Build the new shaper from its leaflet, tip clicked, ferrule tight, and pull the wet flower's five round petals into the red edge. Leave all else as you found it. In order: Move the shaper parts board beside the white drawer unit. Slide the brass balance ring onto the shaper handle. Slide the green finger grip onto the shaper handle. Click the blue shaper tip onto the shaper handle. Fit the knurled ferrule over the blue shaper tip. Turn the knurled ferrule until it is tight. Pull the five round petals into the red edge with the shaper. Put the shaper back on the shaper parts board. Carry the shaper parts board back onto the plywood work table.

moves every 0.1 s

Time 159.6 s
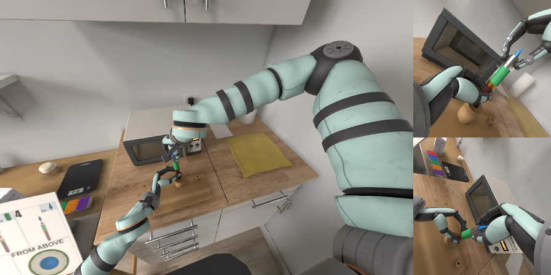C540 R473588329505600499433504574013t512526604i520553605m505552605e556515321 L474610328584507554554500416009t513472606i519450604m503450602e410620224

R499498499503547499500
R499498499504551499500t502515495i499494498m500494498
R499498499504552499500
R500498499503552499500
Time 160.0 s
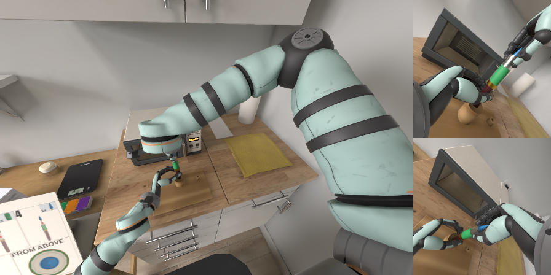C540 R473588329505600499500501600011t512527604i520552605m505550605e537510317 L474610328584507554554500416009t513471606i519449604m503450602e411620225

R501499499503552499500
R501499500503552499500
R500498499503552499500
R500498499503551499500
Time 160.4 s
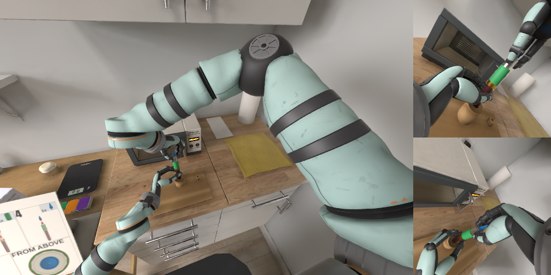C540 R473588329505600499571498570011t511527604i520552605m505551605e521513312 L474610328584507554554500416009t513471606i519449604m503450602e411620225

R500499499503551499500e477519496
R501499499503552499500
R501499500503552499500
R501499500503551500500
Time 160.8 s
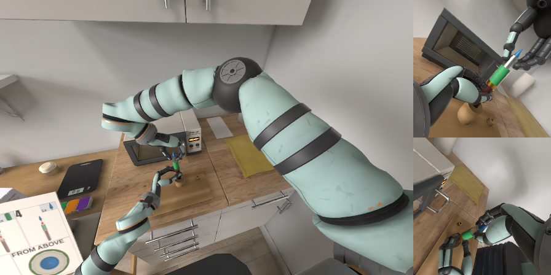C540 R473588329505600499600495500011t511528604i520552605m505551605e513521311 L474610328584507554554500416009t513471606i519449604m503450602e411620225

R501499499503551500500
R501498499503552500500t504514496i499493498m500493497
R502498500503552500500e518524518
R502499500502552500500
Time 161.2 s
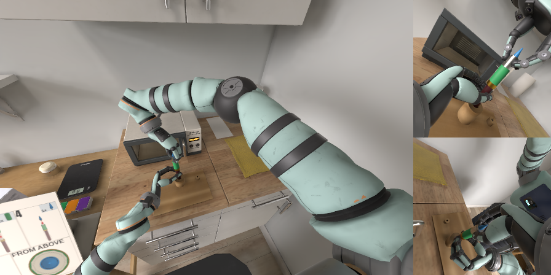C540 R473588329505600500571496430012t513528604i520553605m505551605e517530316 L474610328584507554554500416009t513472606i519450604m503450602e411620225

R502499500502551500500
R502499499502543500500
R502498499501535500500
R502498499501530501500
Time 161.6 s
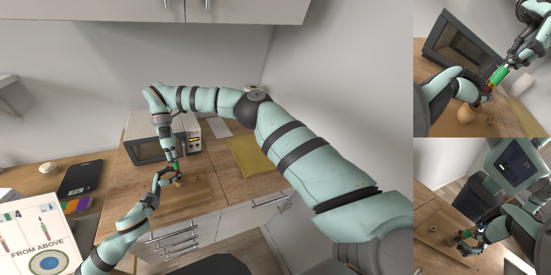C540 R473588329506600500514499401012t513528604i520553605m506551605e530540324 L474610328584507554554500416009t513472606i519450604m503450602e411620224

R501498499501528501500e527520509
R501499499501527501500
R501499499501527501500
R501498499501527500500t502513496
